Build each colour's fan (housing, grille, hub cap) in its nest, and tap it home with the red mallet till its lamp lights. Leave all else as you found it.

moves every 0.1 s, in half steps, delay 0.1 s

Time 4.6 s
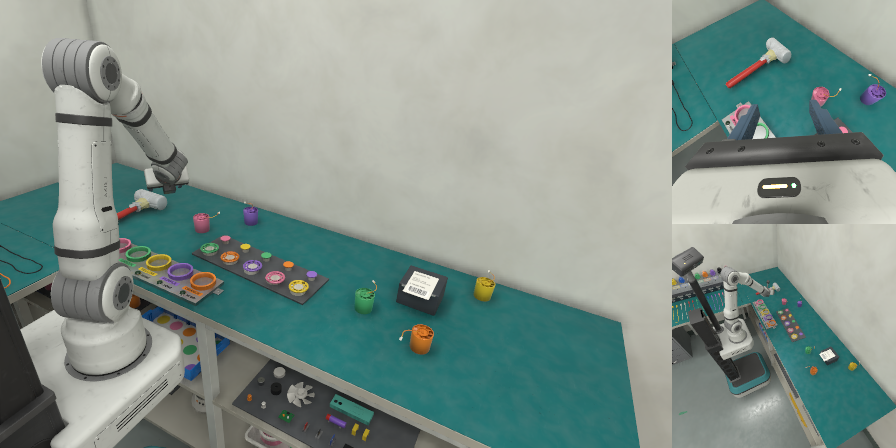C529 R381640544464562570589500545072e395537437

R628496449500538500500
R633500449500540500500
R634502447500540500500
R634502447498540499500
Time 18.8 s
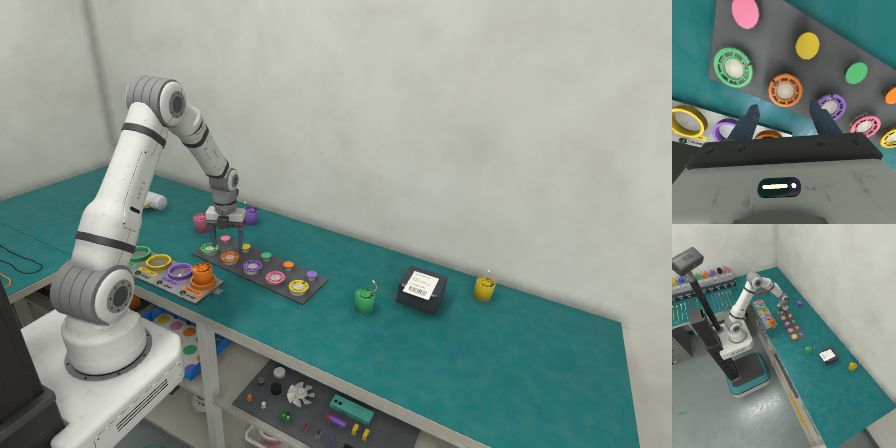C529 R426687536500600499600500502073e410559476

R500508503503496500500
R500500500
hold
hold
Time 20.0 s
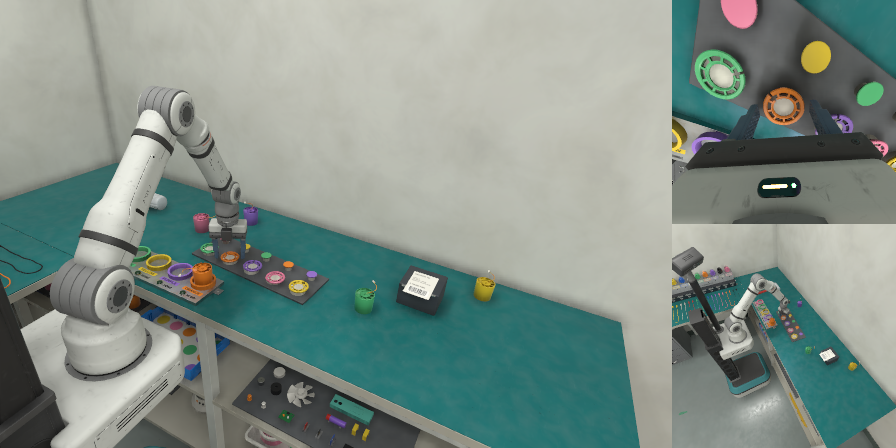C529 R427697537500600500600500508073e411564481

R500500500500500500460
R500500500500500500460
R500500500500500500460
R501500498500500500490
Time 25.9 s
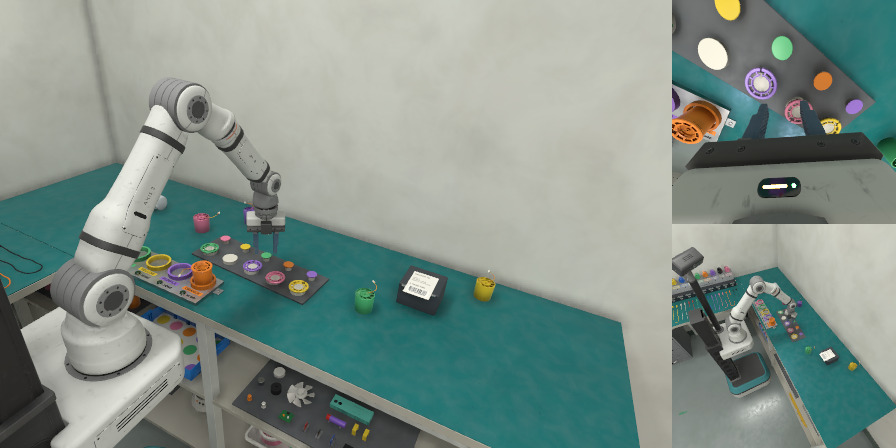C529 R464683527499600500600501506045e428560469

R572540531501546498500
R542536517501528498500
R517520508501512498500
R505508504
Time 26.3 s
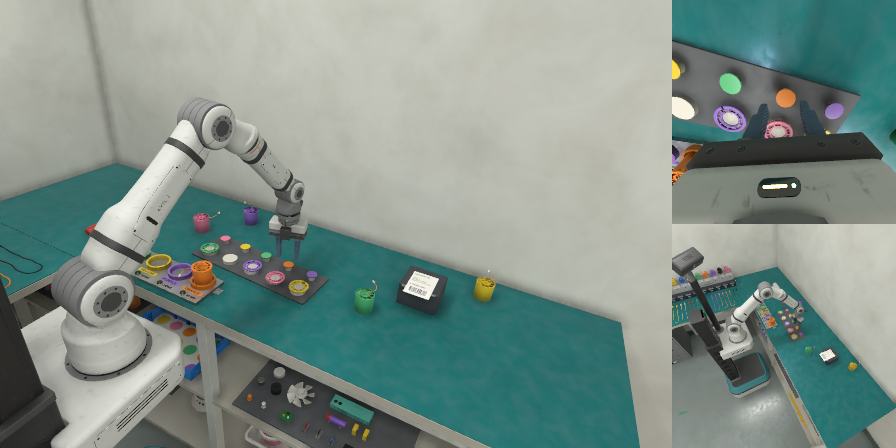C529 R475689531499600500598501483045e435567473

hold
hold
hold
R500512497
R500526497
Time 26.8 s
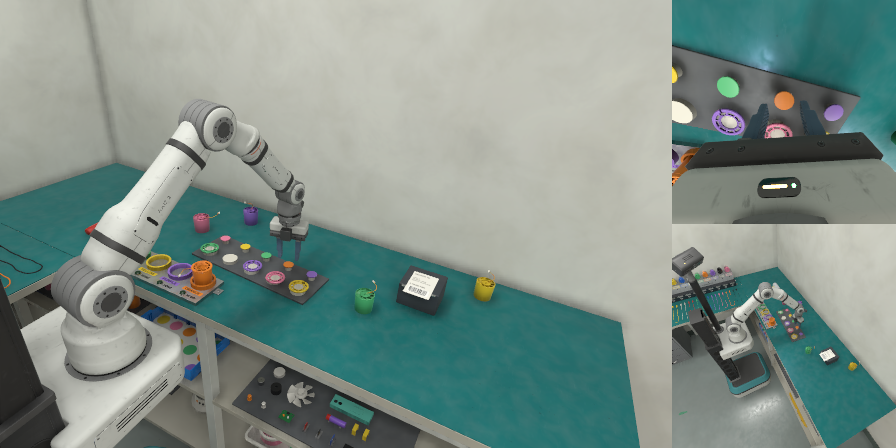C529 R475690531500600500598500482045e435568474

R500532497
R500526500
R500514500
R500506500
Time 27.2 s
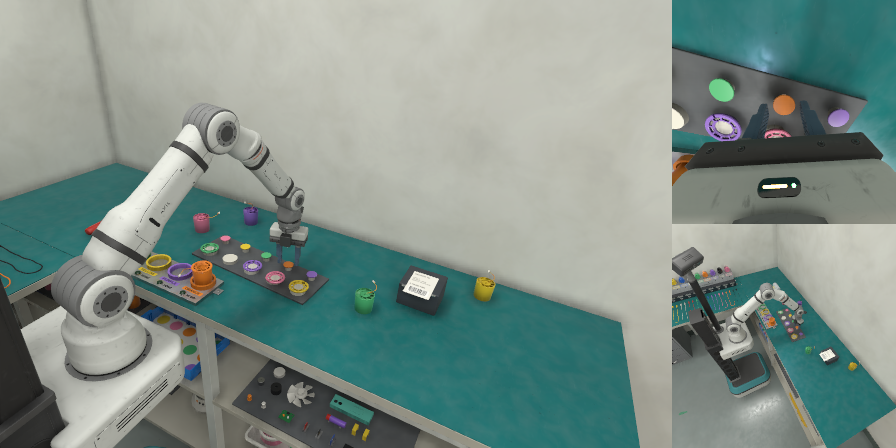C529 R475695531500600500598500483045e437571476

hold
hold
R500498500500500500460
R500498500500500500460
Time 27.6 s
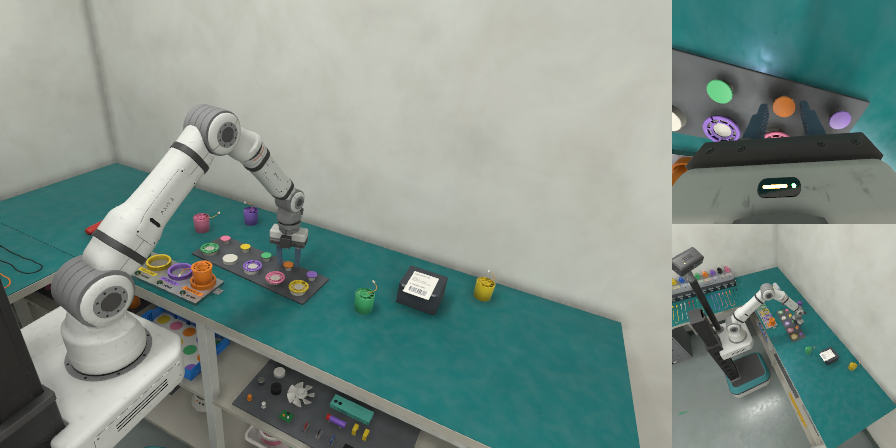C529 R475696531500600500598500483045e437571476

R500498500500500500460
R500500500500500500462
hold
hold
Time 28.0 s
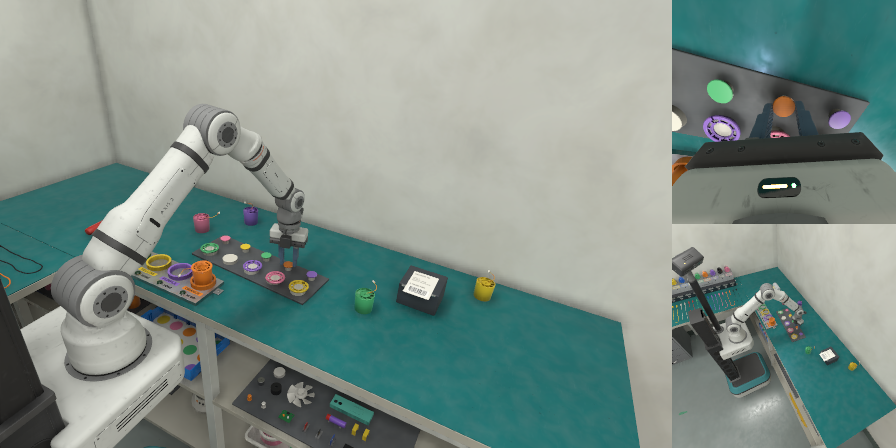C529 R475696531500600500598500483032e437571476

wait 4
R498484499
R498468499
R485454496
R483462492
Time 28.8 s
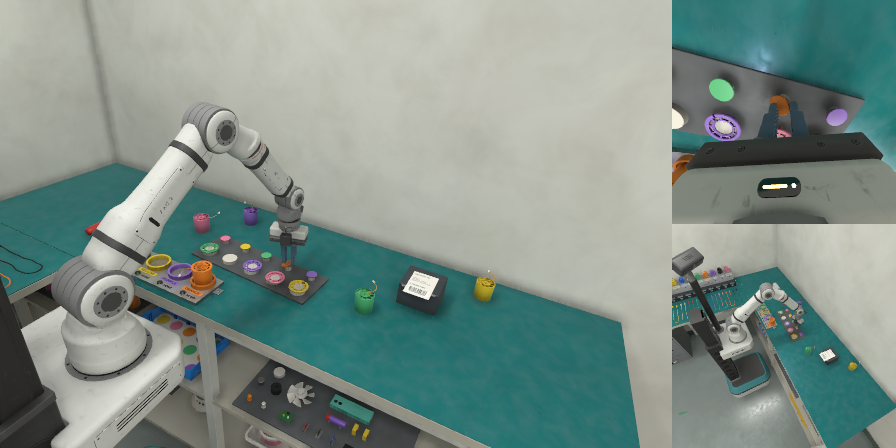C529 R475693531500600500598500483012e436570475

R489478494
hold
hold
hold
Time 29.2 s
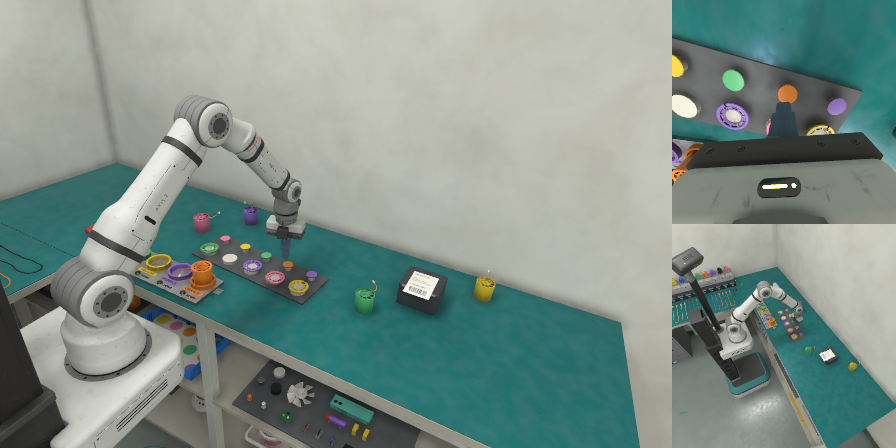C529 R473688530500600500598500483000e434566473

R500498500500500500540
R500500500500500500540
R500500500500500500540
R498500499500500500540
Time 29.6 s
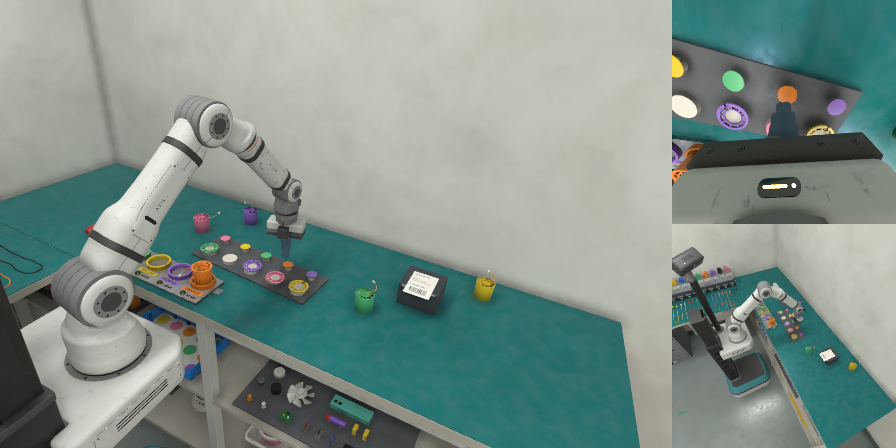C529 R473688530500600500598500483000e434566473

R500500500500500500538
R500500500
hold
hold
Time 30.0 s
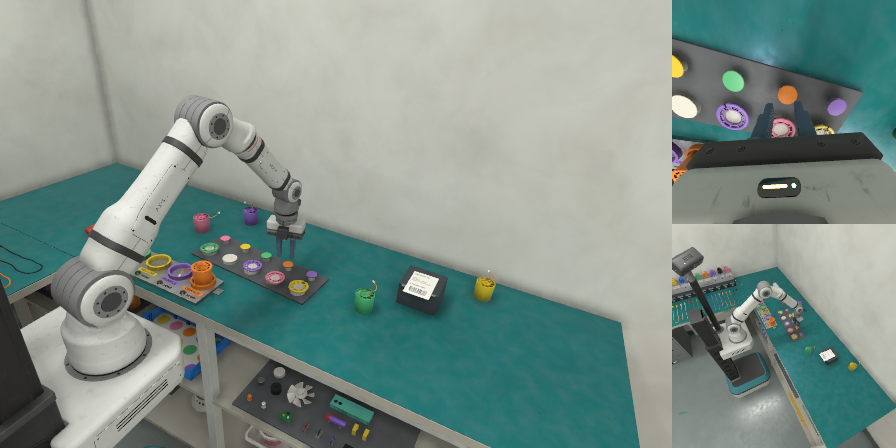C529 R473688530500600500598500483034e434566473

hold
hold
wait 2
R505516504
R511532506
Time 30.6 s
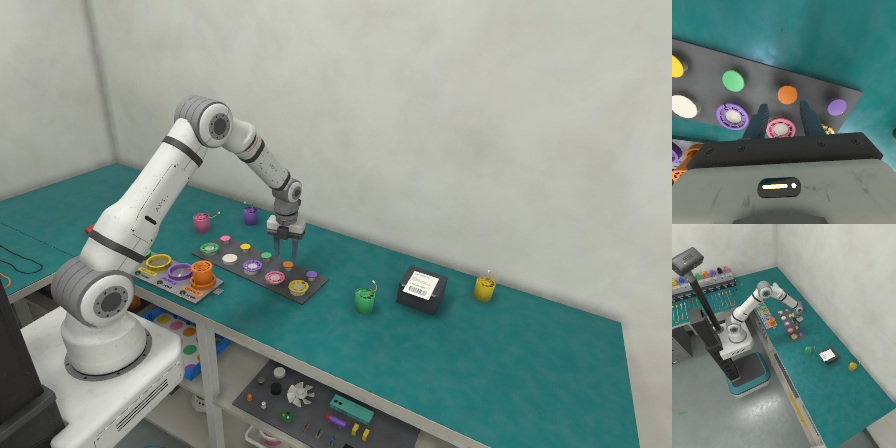C529 R473688530500600500598500483045e434566473

R511540506
R506534502
R500520500
R500508500
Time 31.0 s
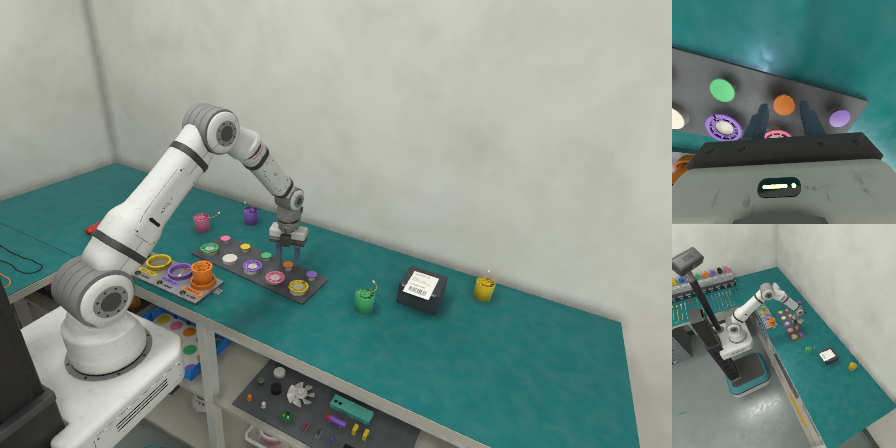C529 R475696531500600500598500482045e436571476

hold
hold
R500500500500500500460
R500500500500500500460
R500498500500500500460
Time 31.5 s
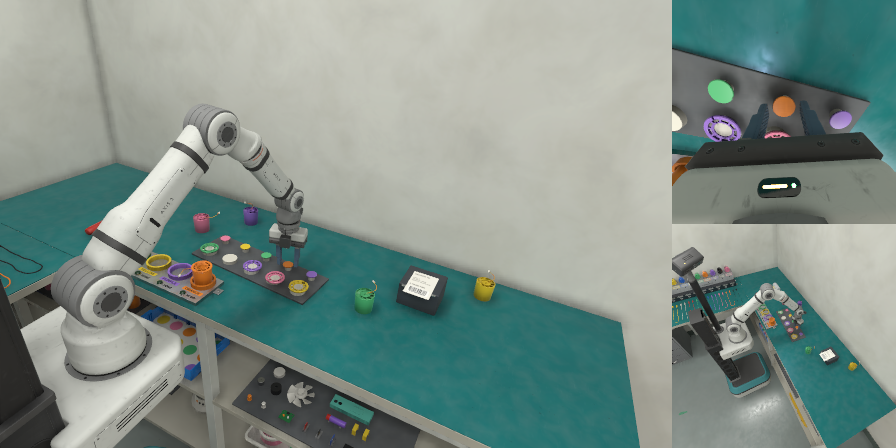C529 R475696531500600500598500483045e437571476

R500498500500500500462
hold
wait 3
R498484499
R497468498
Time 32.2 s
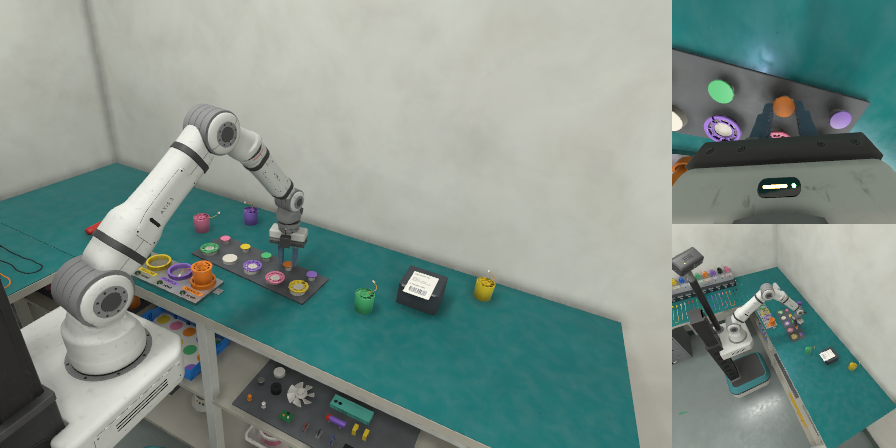C529 R475696531500600500598500483032e437571476

R489454494
R474450488
R446450478
R419454465
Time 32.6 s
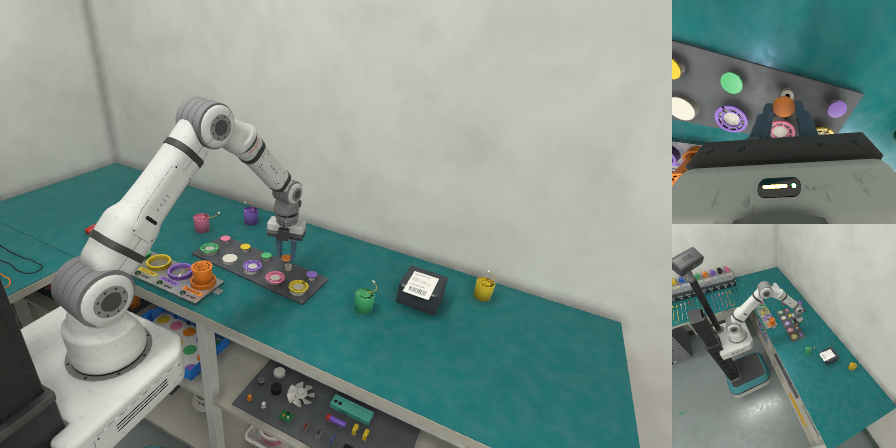C529 R472688530500600500598500483032e433566473

R400460456
R391464451
R387470450
R382476449
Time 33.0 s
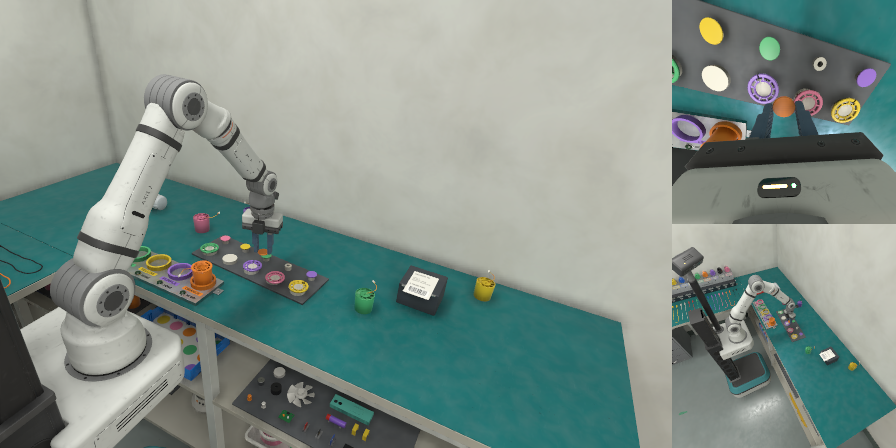C529 R453679522500600500598500482032e421554464

R382482449
R384488451
R393498452
R408506459
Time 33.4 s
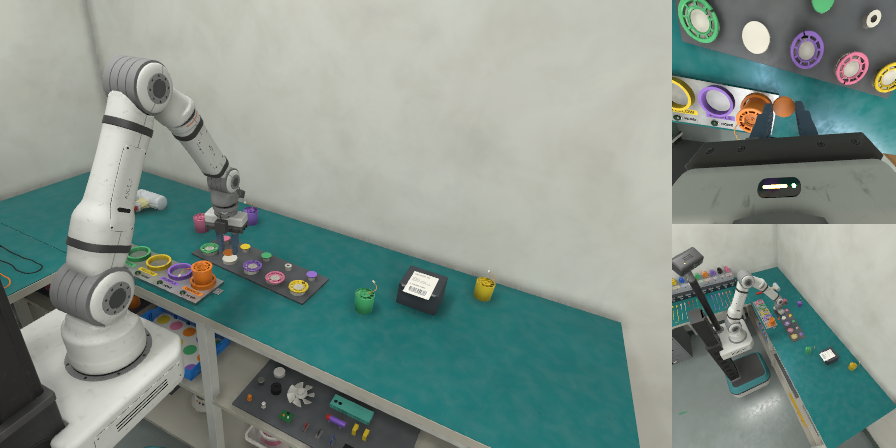C529 R427675510500600500598500482032e405544453

R434516471
R461522482
R482516494
hold
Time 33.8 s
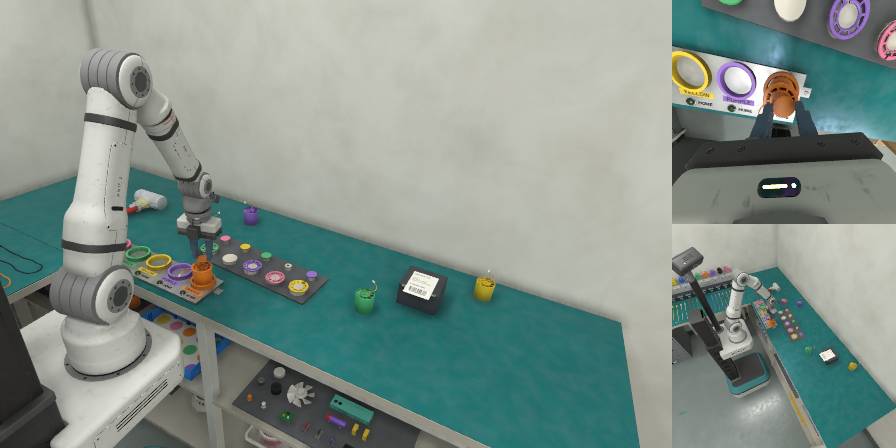C529 R415678505500600500598500482032e402543452

R500500500
hold
hold
hold
R500512500
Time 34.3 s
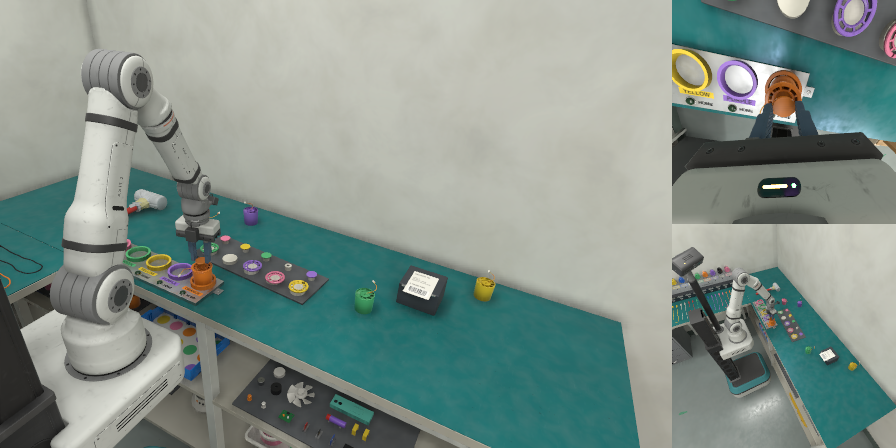C529 R414679505500600500598500482032e402543453

R502522501
R502526501
R499520502501500498500
hold
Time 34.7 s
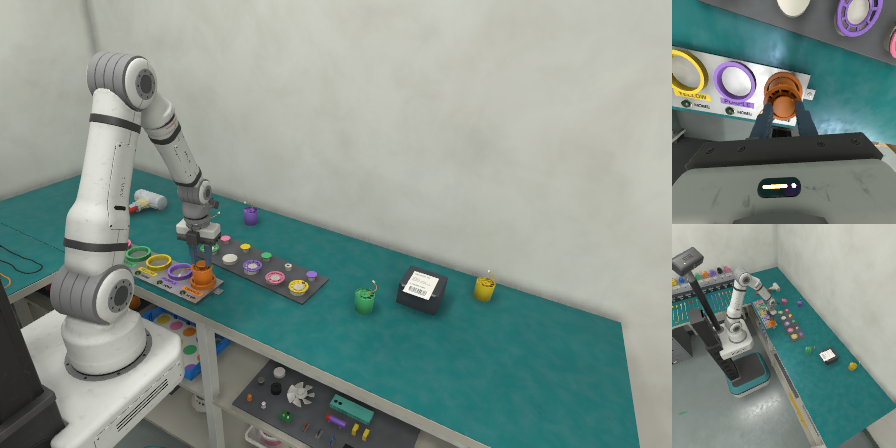C529 R414682505500600500598500483032e403545456

R500502500
hold
hold
hold
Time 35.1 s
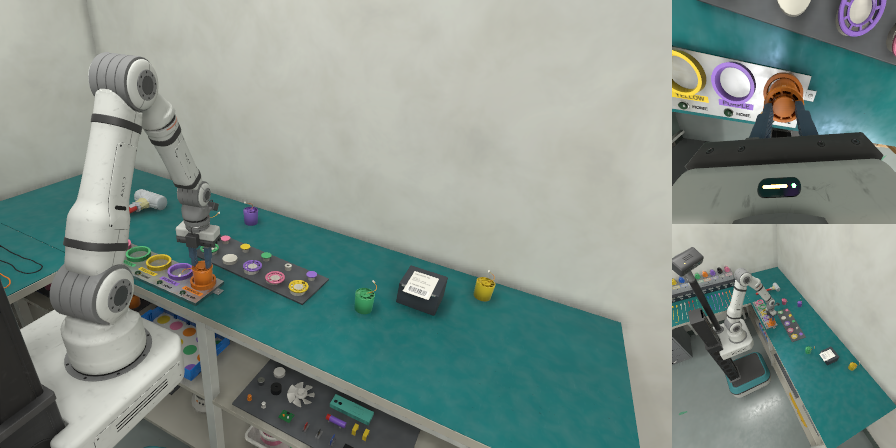C529 R414683505500600500598500482032e403545457

hold
R500502500500500500513
hold
hold
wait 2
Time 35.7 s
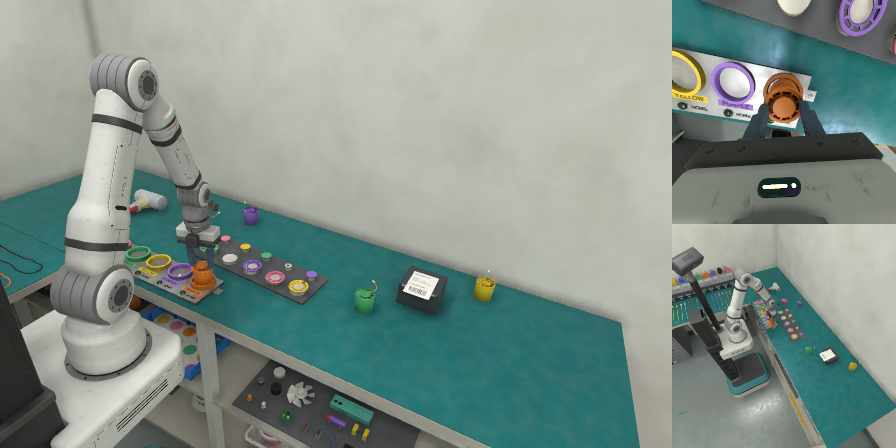C529 R414684505500600500598500482045e403545457

hold
R500490500
R500484500499500502469
R500486500
hold
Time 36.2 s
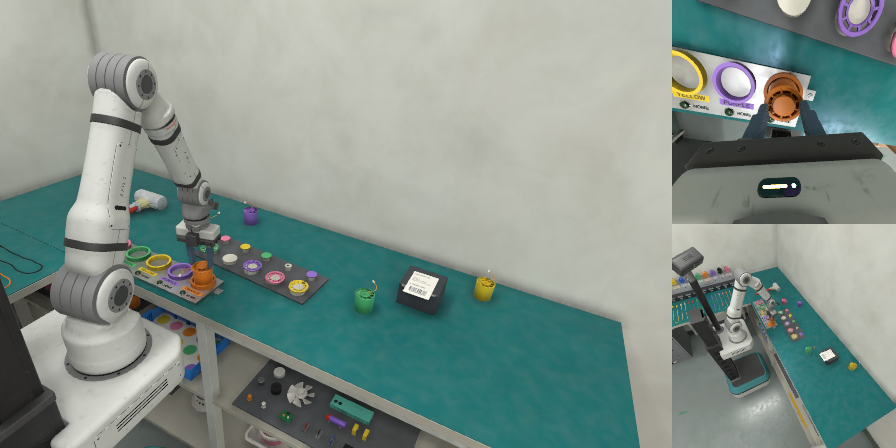C529 R414682505500600500598500483045e402545455

hold
hold
hold
hold
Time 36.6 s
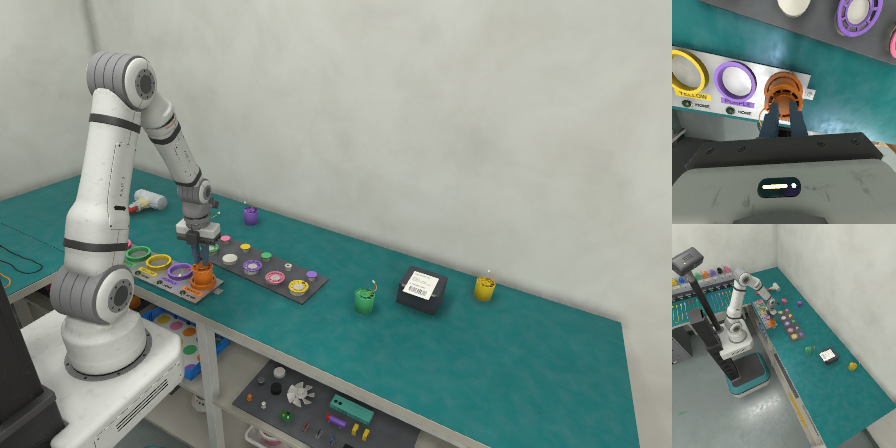C529 R414681505500600500598500482014e402544455

R500506500
R500514500
R500518500
R500518500
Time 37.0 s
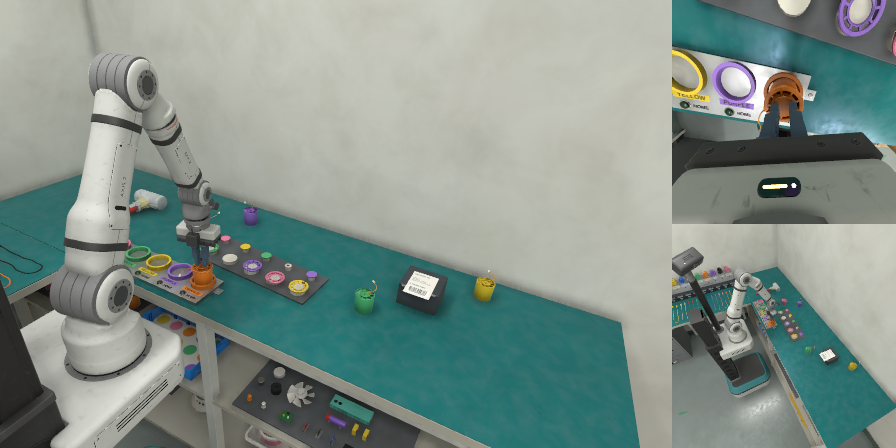C529 R414683505500600500598500482014e403545456

R500520500
R500524500
R500524500498500499500
hold
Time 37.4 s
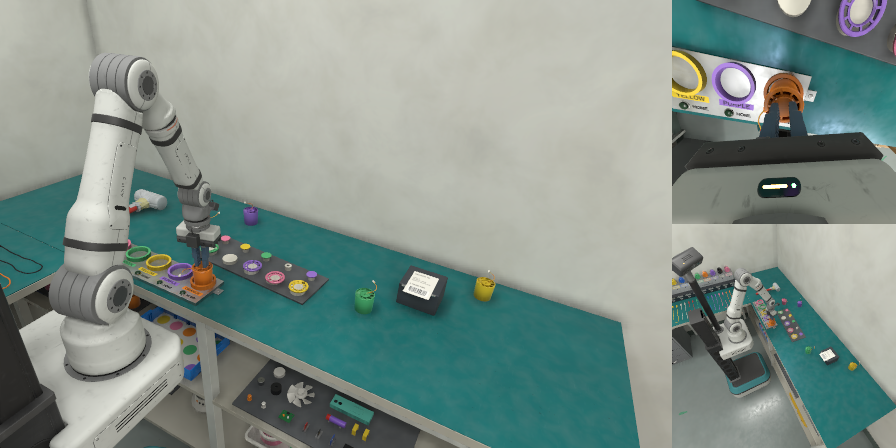C529 R414683505500600500598500482014e403545457

hold
R501510498
R502498501
R503486512
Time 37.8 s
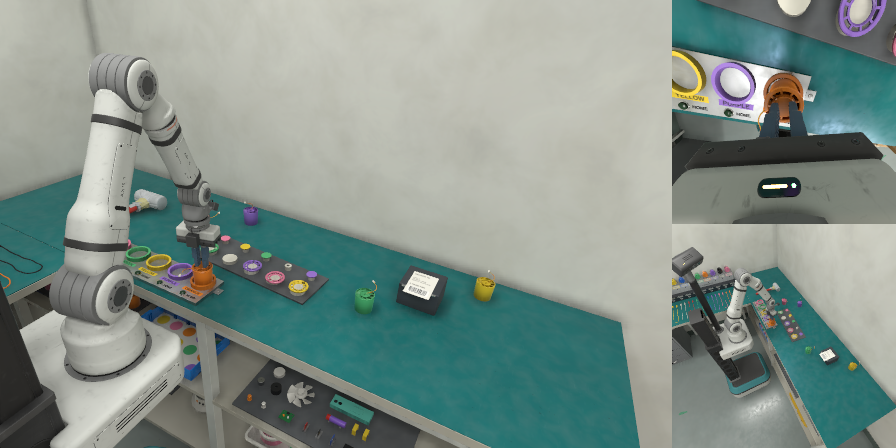C529 R414683505500600500598500483014e403545457

R506474532503502500500
R510470566506506499500
R515472598506510499540
R520480622507512498540
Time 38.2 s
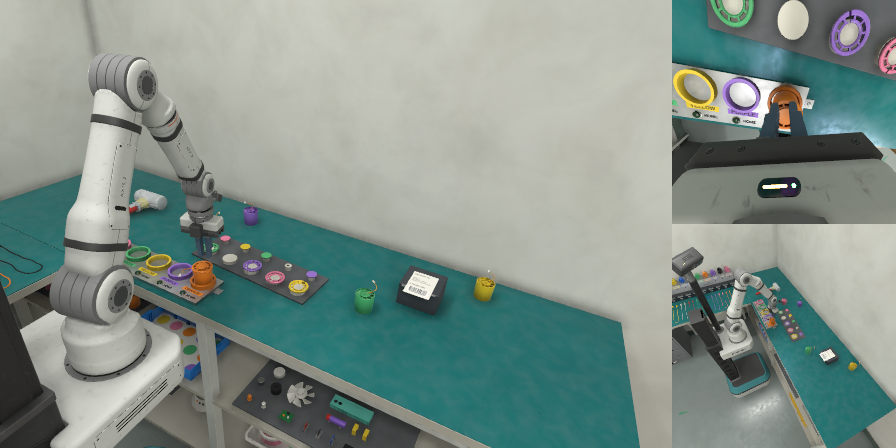C529 R416678517501600502598500479014e403546459

R521484633508514499540
R522488636510514497540
R522492638510514497540
R522496638510512497539
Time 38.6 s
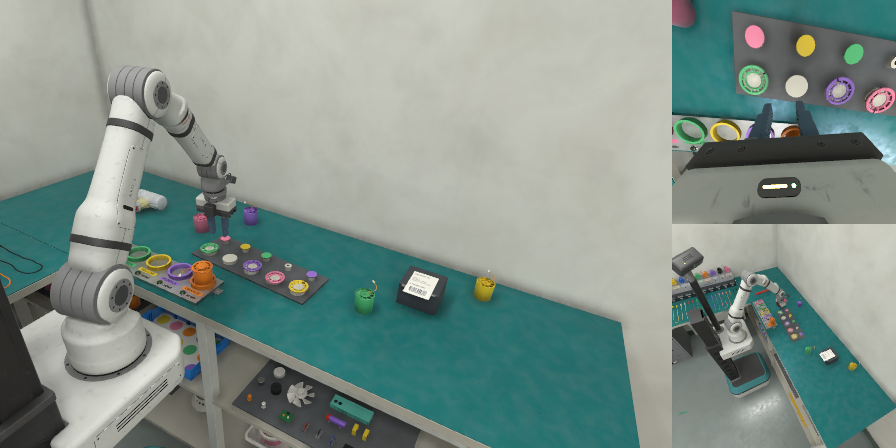C529 R421675545503600508595500469042e405555472

R522498638510512497500
R523500637508514496500
R523502637509514495500
R522506638511512496500
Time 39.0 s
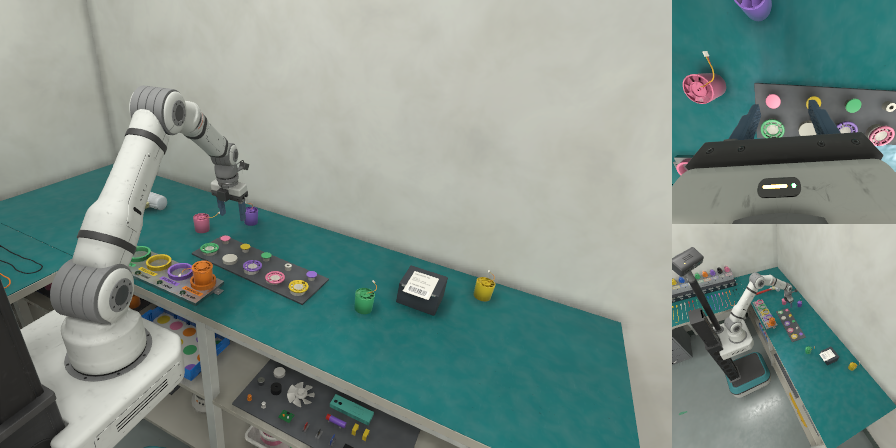C529 R425675570505599512592500461072e406565483

R523510637511512496500
R522516628508512496500
R520522614508512496500
R514526584507508498500
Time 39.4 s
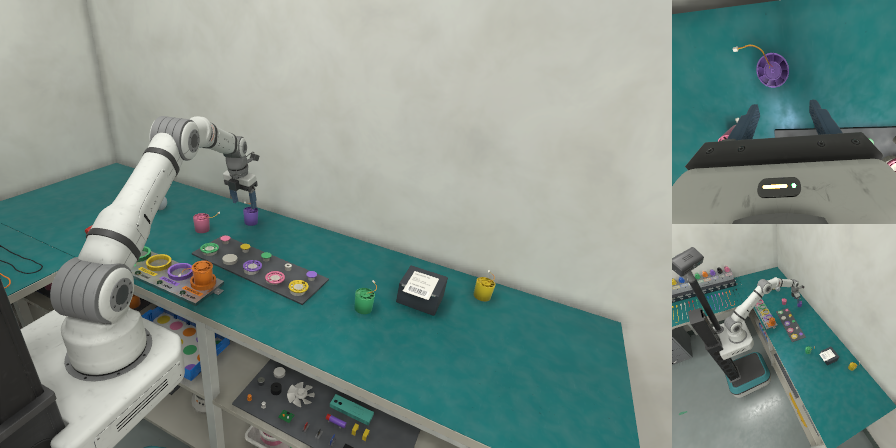C529 R429678597509598516589500454072e408586498

R508526552504504498500
R504516524
hold
hold
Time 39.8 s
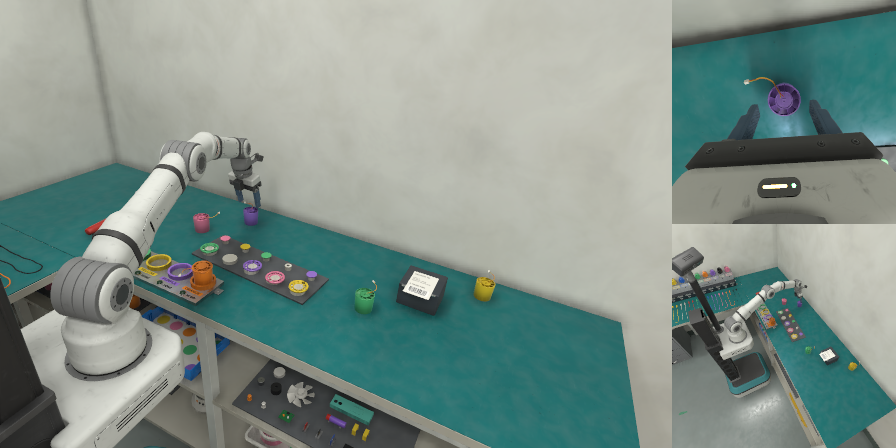C529 R431682606510598518587500451072e409603506

hold
hold
R502516501
R502532501503502500500
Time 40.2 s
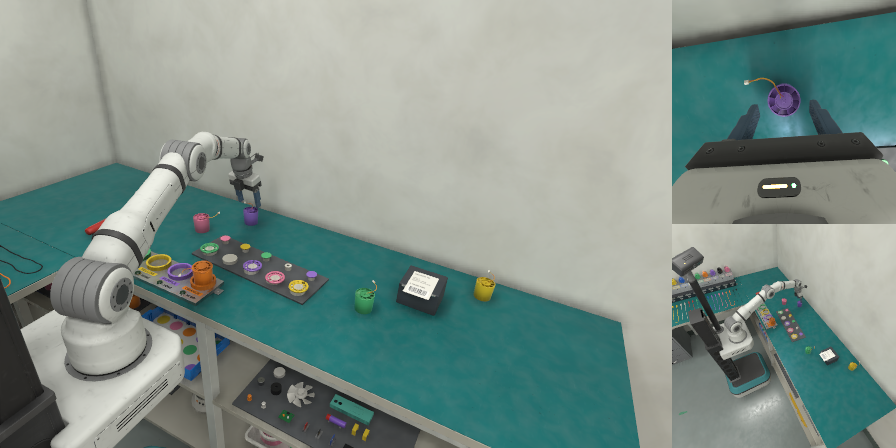C529 R431682606511598518587500451072e409602506

R502548504
R502546504
R502542504
R502534504
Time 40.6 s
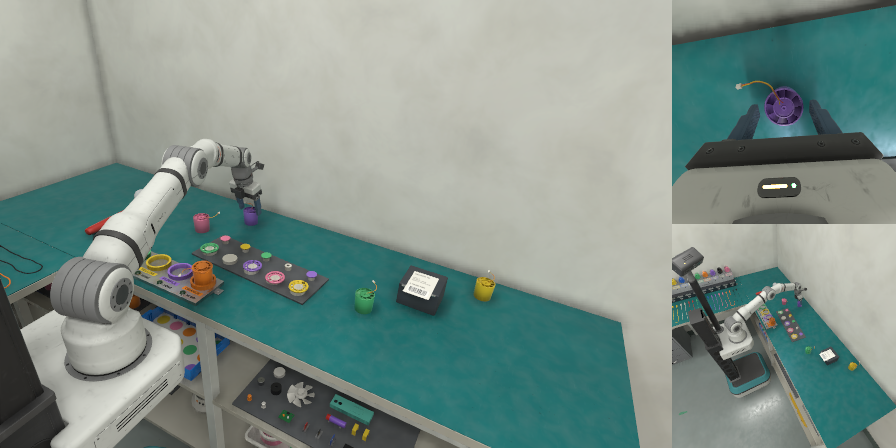C529 R431691607511598519587500450072e409607507

R502518504
R502506501
hold
R498498499500500500477
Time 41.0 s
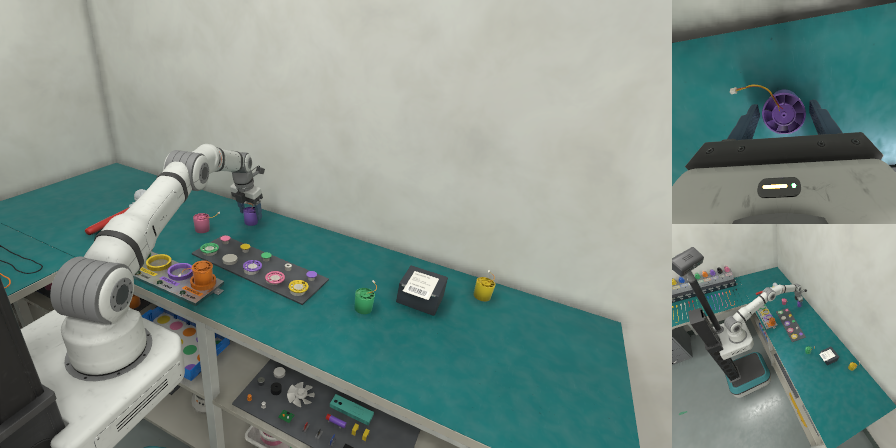C529 R431695608511597519587500450072e409610508

hold
hold
hold
R501500498
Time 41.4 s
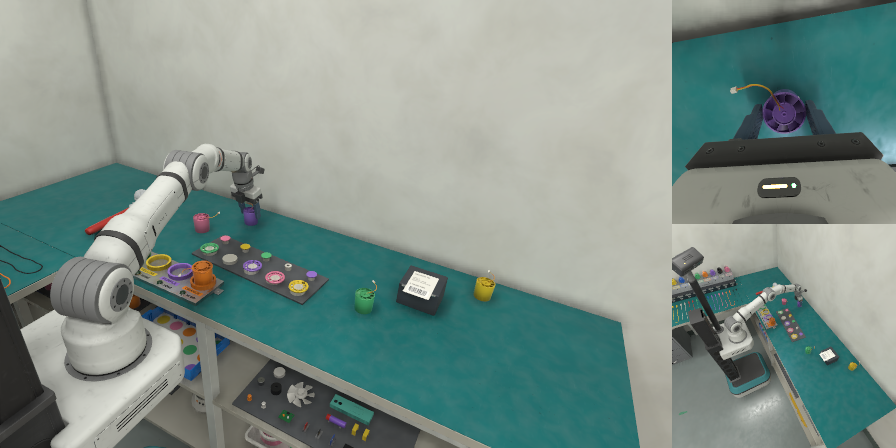C529 R431695608511597519587500450057e409610508

hold
hold
hold
R497486490500502500490
R492470478500504500500
